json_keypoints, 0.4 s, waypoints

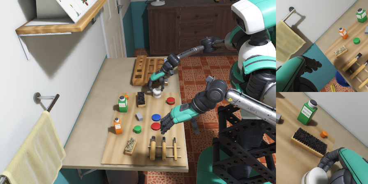R 531 -102 57, 0 1 -100, 98 18 0, 45, tips 14 14 125, 24 74 126, 6 74 125, -10 42 56, -22 42 51. L 332 421 263, 0 0 -100, -100 0 0, 96, tips 15 12 123, 21 -106 124, 4 -106 125, -13 -107 122, -28 -104 102. Base. Camera 286 1014 857, 26 -77 -58, -96 -26 -8
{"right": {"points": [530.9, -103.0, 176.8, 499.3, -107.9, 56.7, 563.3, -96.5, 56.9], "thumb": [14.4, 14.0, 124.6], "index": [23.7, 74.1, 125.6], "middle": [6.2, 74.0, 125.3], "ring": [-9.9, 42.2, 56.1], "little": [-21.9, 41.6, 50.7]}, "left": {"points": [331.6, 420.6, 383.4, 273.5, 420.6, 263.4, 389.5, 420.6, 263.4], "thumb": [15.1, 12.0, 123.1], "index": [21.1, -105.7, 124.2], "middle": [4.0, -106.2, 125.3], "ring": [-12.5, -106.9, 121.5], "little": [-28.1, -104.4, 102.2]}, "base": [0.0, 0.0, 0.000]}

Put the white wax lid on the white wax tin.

{"right": {"points": [531.7, -101.7, 167.6, 506.5, -105.1, 47.7, 555.7, -96.9, 47.5], "thumb": [16.1, 30.6, 122.6], "index": [22.7, 65.5, 124.3], "middle": [6.2, 67.4, 123.9], "ring": [-9.9, 42.5, 55.8], "little": [-21.5, 41.6, 50.7]}, "base": [0.3, -0.2, 0.000]}
